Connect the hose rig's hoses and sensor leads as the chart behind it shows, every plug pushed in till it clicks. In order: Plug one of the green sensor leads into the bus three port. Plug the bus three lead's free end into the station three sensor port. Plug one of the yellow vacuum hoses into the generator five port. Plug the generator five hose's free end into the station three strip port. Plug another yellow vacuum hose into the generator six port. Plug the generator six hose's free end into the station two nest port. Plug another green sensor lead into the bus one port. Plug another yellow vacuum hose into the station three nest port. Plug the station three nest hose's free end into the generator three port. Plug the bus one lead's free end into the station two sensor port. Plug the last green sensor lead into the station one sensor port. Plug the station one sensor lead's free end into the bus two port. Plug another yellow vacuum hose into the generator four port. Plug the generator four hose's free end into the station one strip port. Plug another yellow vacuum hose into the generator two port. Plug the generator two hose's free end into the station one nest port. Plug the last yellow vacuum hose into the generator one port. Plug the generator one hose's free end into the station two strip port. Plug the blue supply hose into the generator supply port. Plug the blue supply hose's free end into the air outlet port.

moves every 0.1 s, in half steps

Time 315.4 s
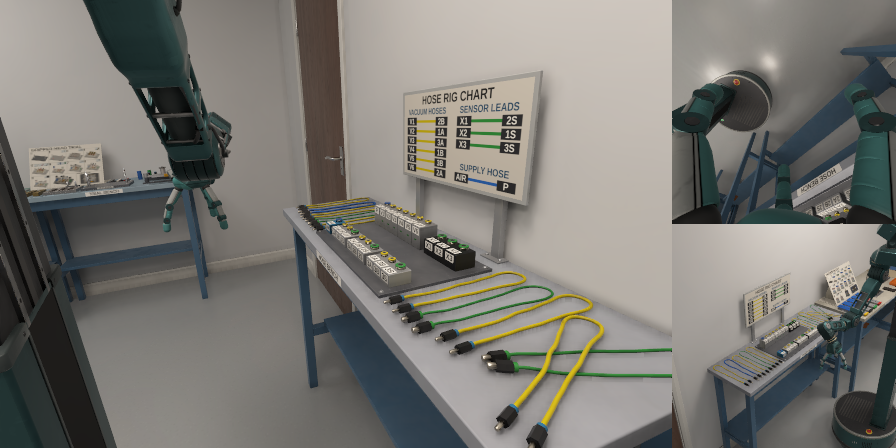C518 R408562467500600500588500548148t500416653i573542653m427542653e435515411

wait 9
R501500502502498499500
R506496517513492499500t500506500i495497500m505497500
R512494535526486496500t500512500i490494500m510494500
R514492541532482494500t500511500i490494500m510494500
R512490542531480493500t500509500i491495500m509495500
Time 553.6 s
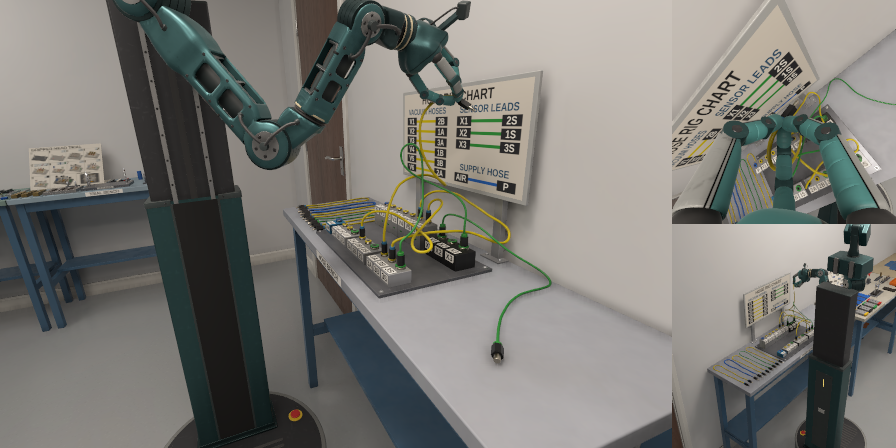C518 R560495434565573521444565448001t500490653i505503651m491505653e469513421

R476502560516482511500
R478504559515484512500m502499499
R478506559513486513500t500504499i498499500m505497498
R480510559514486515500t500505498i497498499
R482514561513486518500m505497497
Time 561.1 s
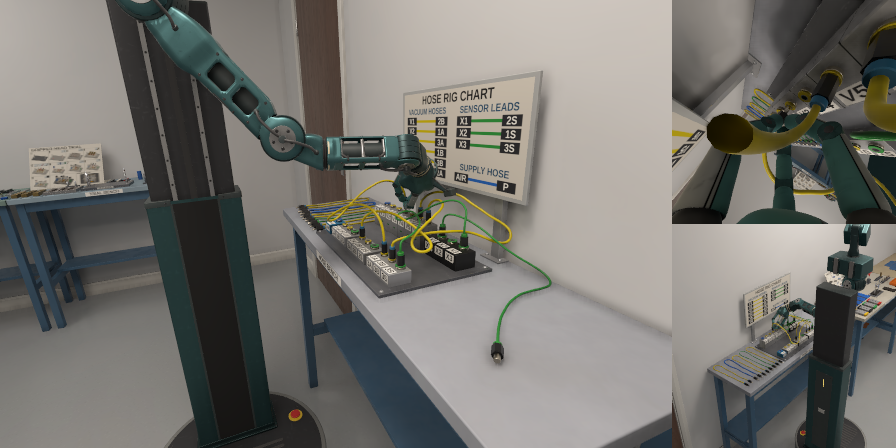C518 R547561486489572569408518466004t500490653i508505652m491505653e472511435

Rt500492499i506504500m495503498
Rm494504499
Rt500496500m496503500
R500498500500500496500t500500501m498501501
R498492501496502486500
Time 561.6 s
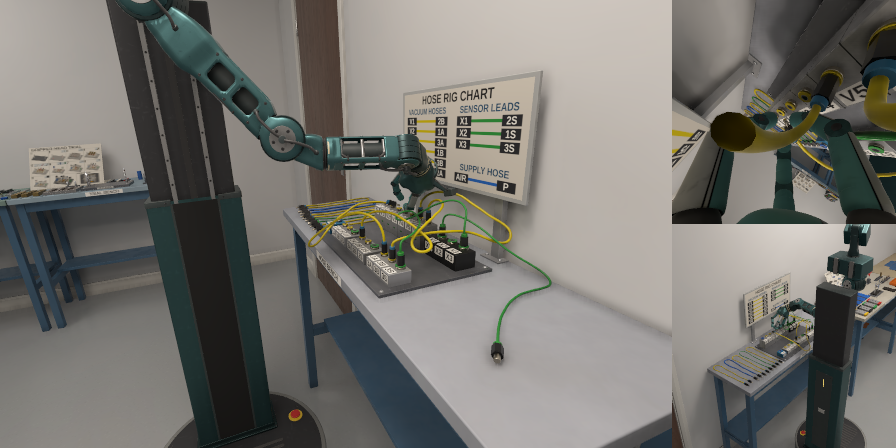C518 R547561486489572569408519466018t500482652i514508652m485508652e472511435

R498488504492502479500
R496486505492502476500
R498488504495502480500
R499492506
R501494509
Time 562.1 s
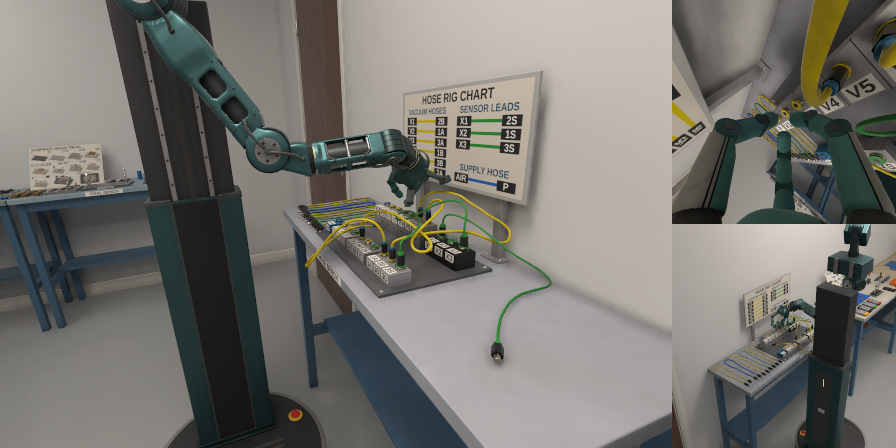C518 R547558487503577564412532466017t500483653i515508652m485509652e464516436

R503496508
R500498504
R499498503
hold
hold
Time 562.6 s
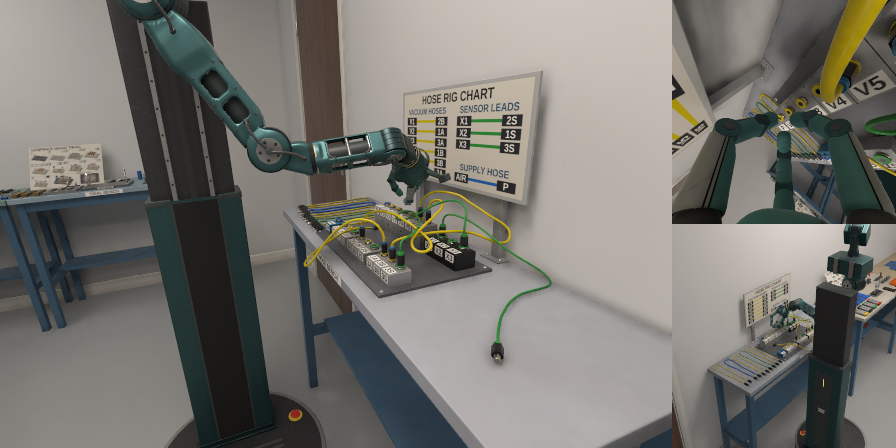C518 R547557489503576564412532466017t500483653i515508652m485509652e464516436

hold
hold
hold
hold
R499496498
R499482498
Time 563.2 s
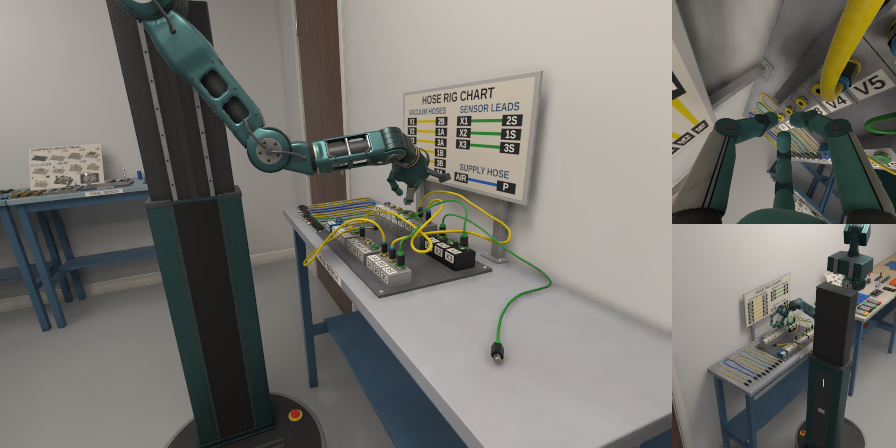C518 R547557489503576564412532466017t500483653i515508652m485509652e464516436

R500466500
R500450500500496496500
R500440500502492492500
R500436500504488488500
R500436500506484487500
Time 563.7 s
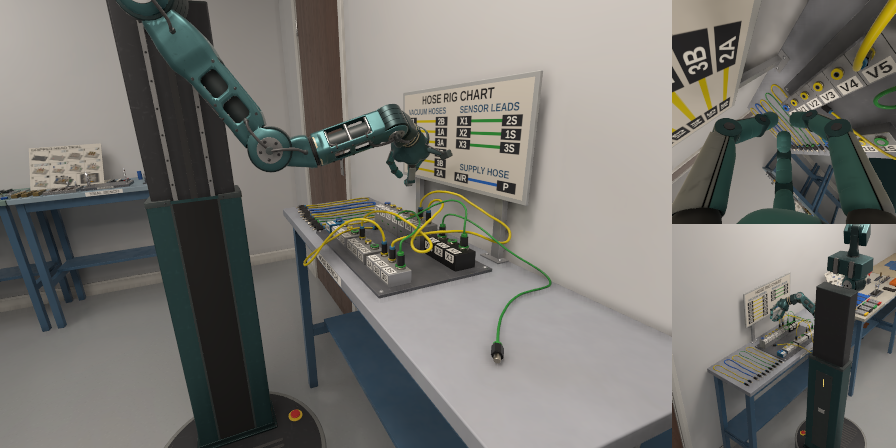C518 R547542489504575566416539461017t500483653i515508652m485509652e465516436

R500440500506484487500
R500448500504488488500
R500468500503492493500
hold
R500498500
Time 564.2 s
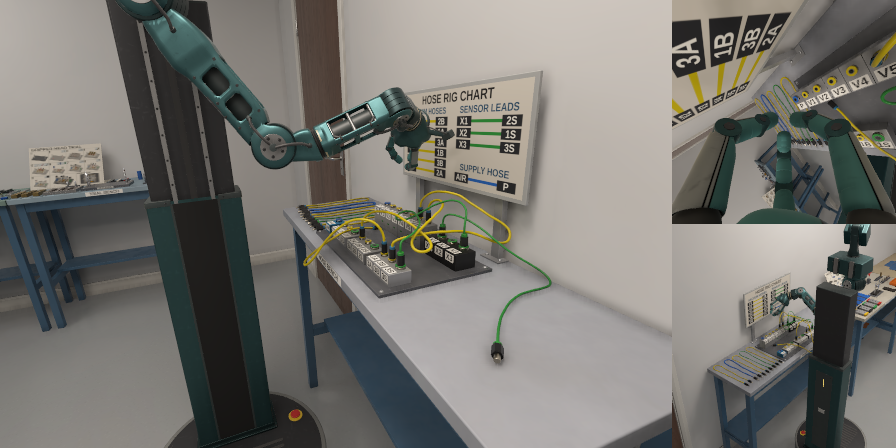C518 R547533489504573568423545456017t500483653i515508652m485509652e467514435

hold
R497502499
R493506500497494495500
R488512500495486489500
R485514502493482485500
R483516503492478484500
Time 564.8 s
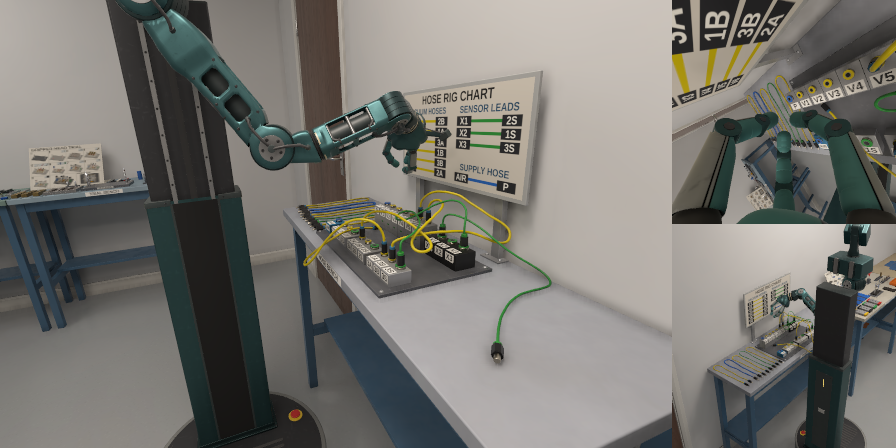C518 R544536489503575566432549446017t500483653i515508652m485509652e466515435

R480518503491474482500
R480518503490472480500
R480516503489472479500
R482516502492472479500
R484516501492472479500
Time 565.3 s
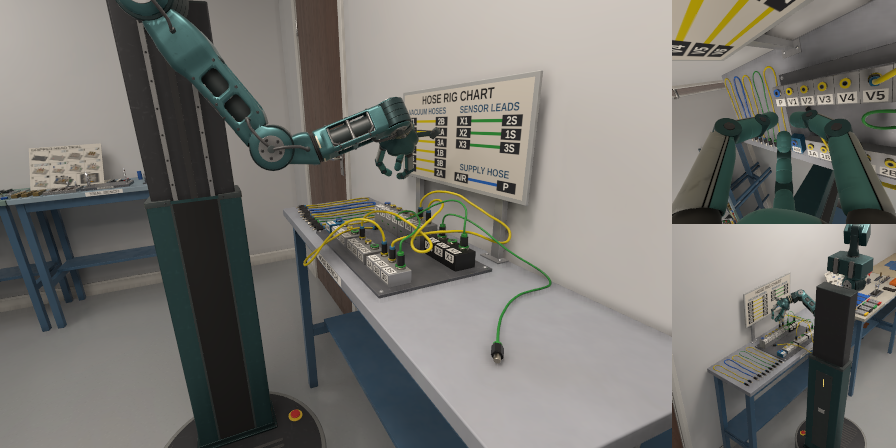C518 R539541489502580559458554427017t500483653i515508652m485509652e466515435

R484514501490472480500
R483514503489472479500
R485514502489472479500
R485514502490472480500
R485512502490472480500
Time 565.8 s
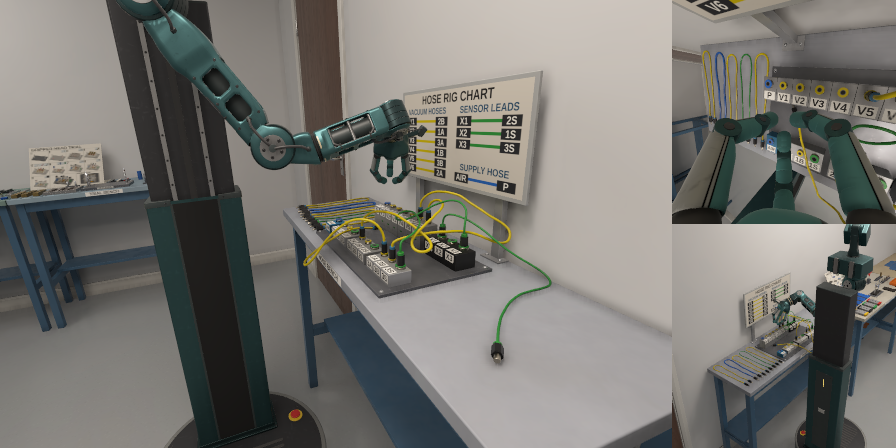C518 R535545490504585552489552415017t500483653i515508652m485509652e466515436

R485514502490472480500
R485514502490472480500
R485514502490472480500
R485512502489472479500
R484514501489472479500
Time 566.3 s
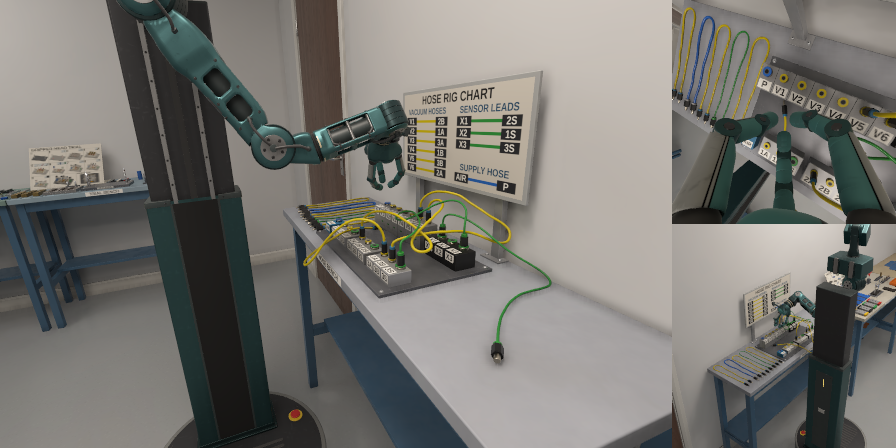C518 R531548490508589545521542412017t500483653i515508652m485509652e466515438

R484514501490472480500
R485514502490472480500
R485514502490472480500
R485514502490472480500
R485514502490472480500
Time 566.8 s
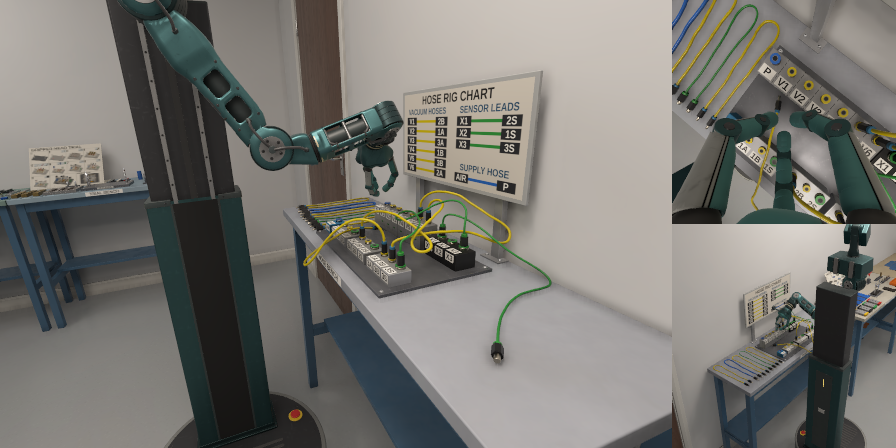C518 R527552490515591540550528418017t500483653i515508652m485509652e464516439

R484514501491472478500
R486516500491472478500
R485516502490472480500
R485516502490474480500
R484516501489474479500
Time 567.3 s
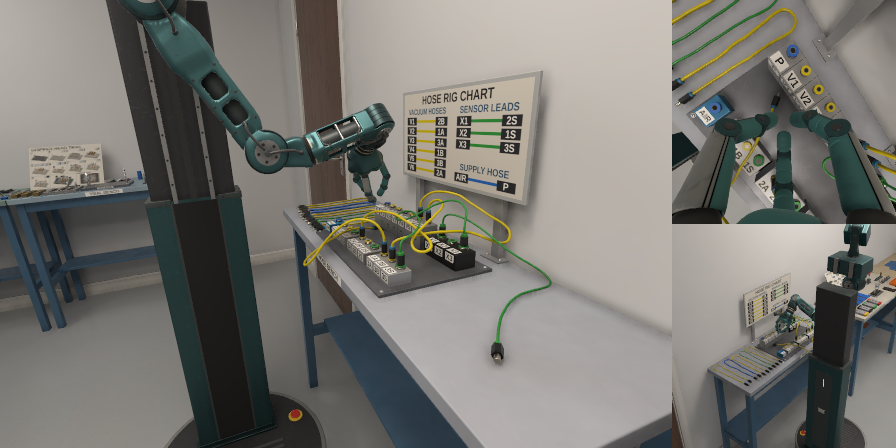C518 R524557491523590536573508432017t500483653i515508652m485509652e461518441

R484518501491474478500
R484520501491474478500
R484522501491476475500
R483522503491476475500
R484522501491474478500
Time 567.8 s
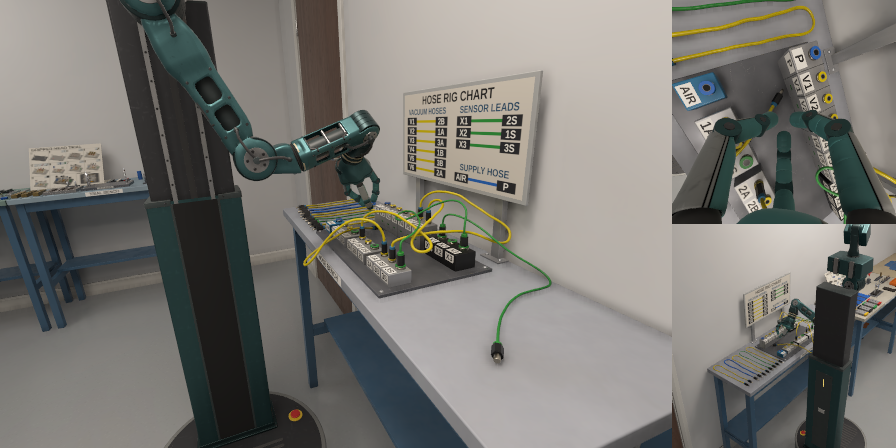C518 R520562491535587536586485452017t500483653i515508652m485509652e454521441

R487522501490476480500
R489526502490478485500
R493532500491484494500
R496534500493488500500
R500522500
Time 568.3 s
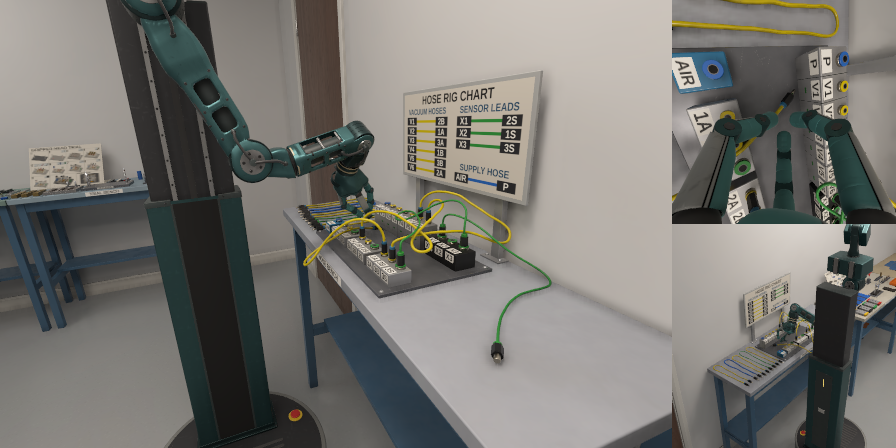C518 R518570491536586535591475468017t500483653i515508652m485509652e451522442

R500508500
hold
hold
R507516507
R516532514
R521542518
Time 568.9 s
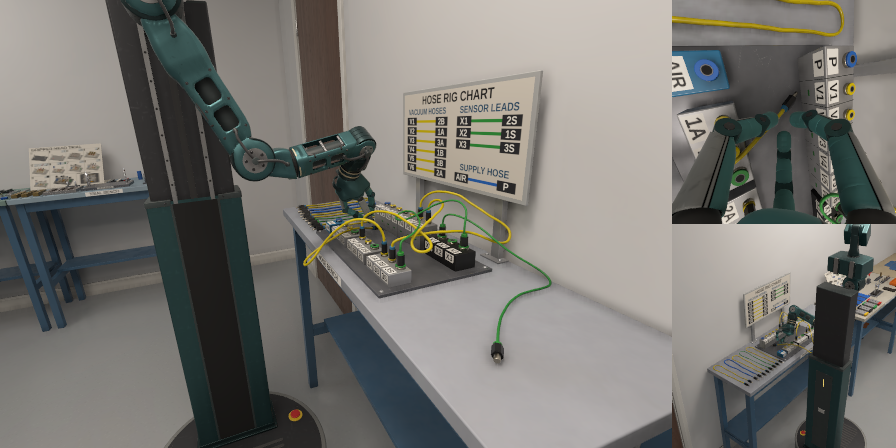C518 R519574493536587535591475468017t500483653i515508652m485509652e453521443

R521544518
R515542512
R509534506500498500500
R502528503
R500522500
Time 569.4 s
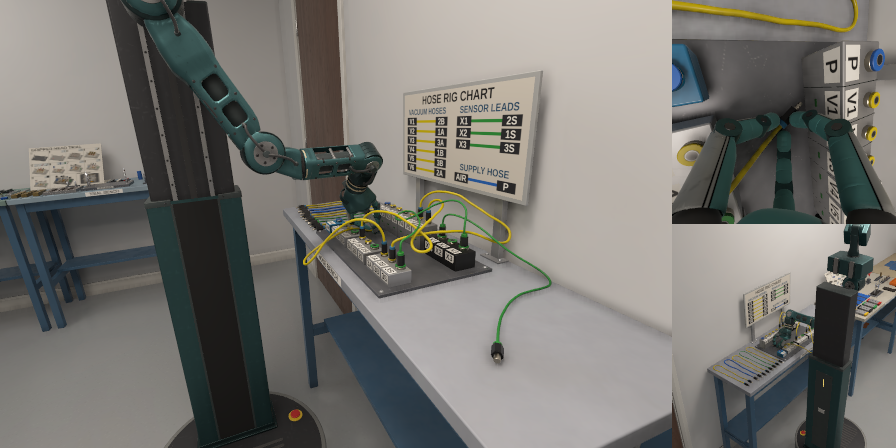C518 R523583496536586536592475469015t500485651i515508652m486508652e458518445

Rt500500501m501499501
R499520498t500502501m502499501
Rm502499501
Rt500496501i501500500m502499501
Rt500501500i496498499m502499499
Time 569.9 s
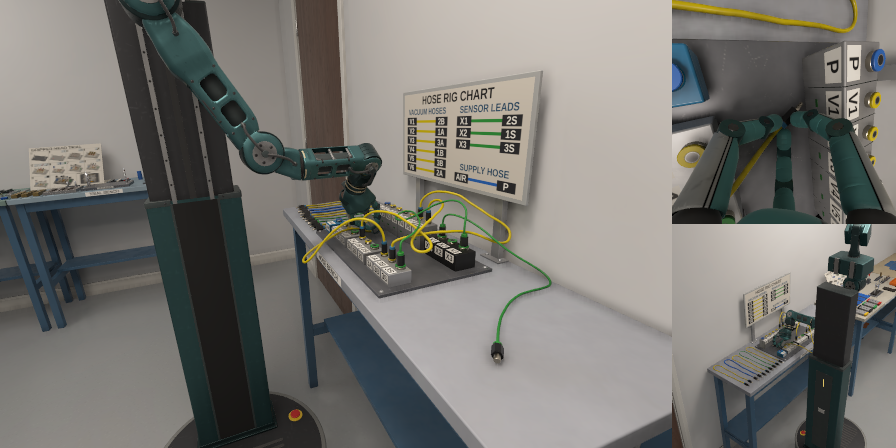C518 R523583496536586536591474469012t500488651i516509652m489506652e458518445

Rt500503499i493496497m505497497
hold
R499508498
R499498498
R499490498
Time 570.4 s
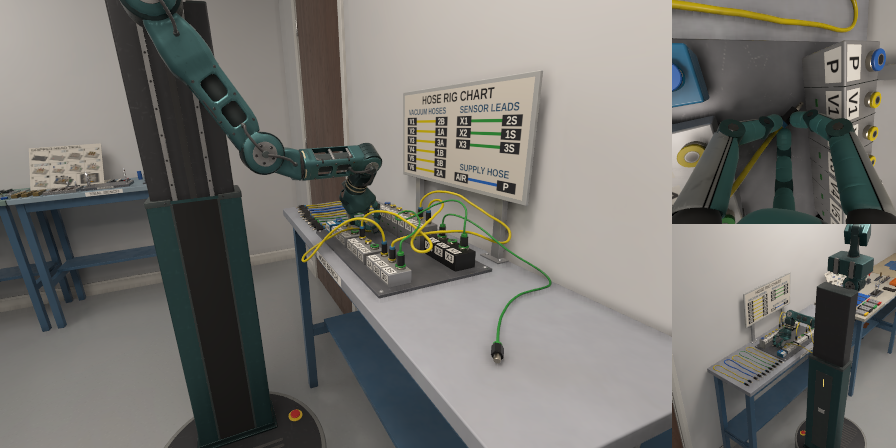C518 R523583496536586536592475469010t500489651i514508651m490506651e458519445

R500480500
R497470499
R497462499
R497458499
R501456502t500503499i499499500m504497498
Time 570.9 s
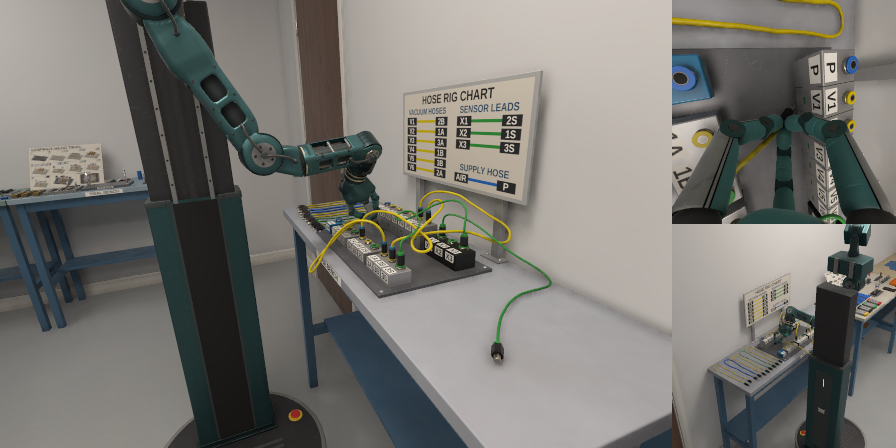C518 R522575495536586535592475469005t500489651i509505649m491505651e457519445

R503472501
hold
hold
hold
Rt500503499
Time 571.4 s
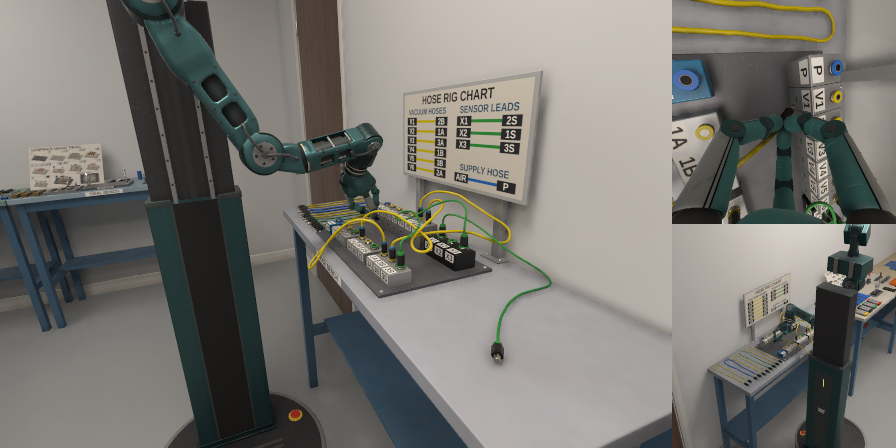C518 R523571495536587535592475469003t500489651i508505649m491505651e457519445

R500494500
R506474499499498498500
R510458496498496497500m505497498
R510464496498492489500
R505478497496490482500i499500500
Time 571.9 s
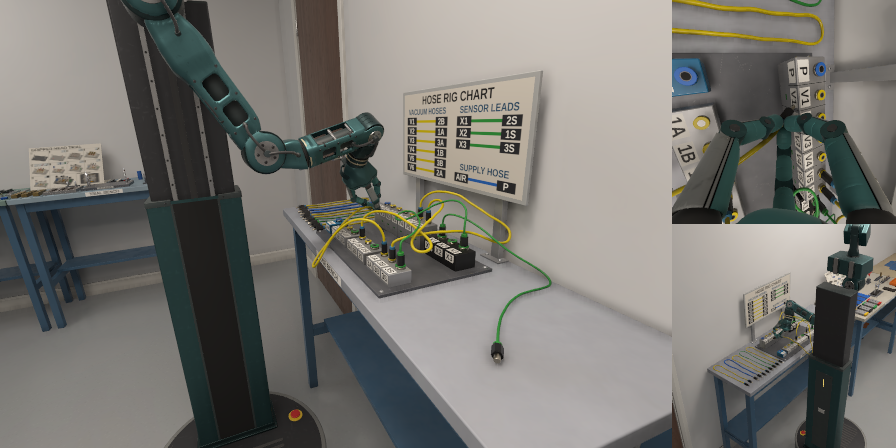C518 R524565495537586535592473471003t500489651i508505649m491505651e458518445

R502484499494486475500t500504499
R502482499492482472500
R502482499492480472500t500504498
R502482499490478473500t500504498i499499500m506497497
R503486498489476474500
